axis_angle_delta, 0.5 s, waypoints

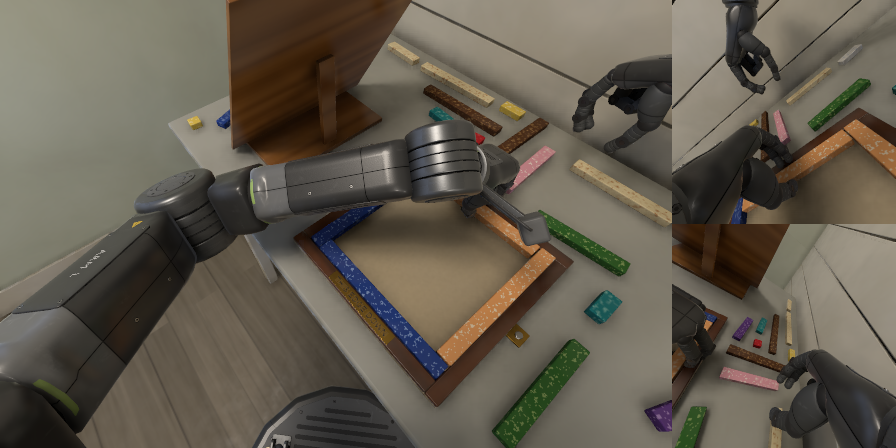R 559 -331 911, -1 0 -100, 89 45 -1, 34, tips 14 23 124, 24 71 125, 6 72 125, -10 40 66, -21 39 60. L 480 -179 827, 14 -12 -98, -69 70 -18, 24, tips 15 -28 125, 24 -66 126, 6 -67 126, -10 -43 56, -22 -42 51. Base. Head 6 47. Camera 159 6 1239, 54 7 -84, 10 -99 -2

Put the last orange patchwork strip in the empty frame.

right position: 7.4 6.2 -4.0; rotation: -0.02 -0.02 1.00 15.4; gripper: 3.4; thumb: 0.0 0.0 0.0; index: 0.0 0.0 0.0; middle: 0.0 0.0 0.0; little: 0.0 0.0 0.0
left position: 0.4 -0.4 0.0; rotation: 0.01 -0.92 -0.39 0.1; gripper: 3.4; thumb: 0.0 0.5 0.0; index: 0.0 -0.6 0.0; middle: 0.0 -0.5 0.0; ring: 0.0 0.2 0.8; little: 0.1 0.4 0.6
base: 0.0 0.0 0.0
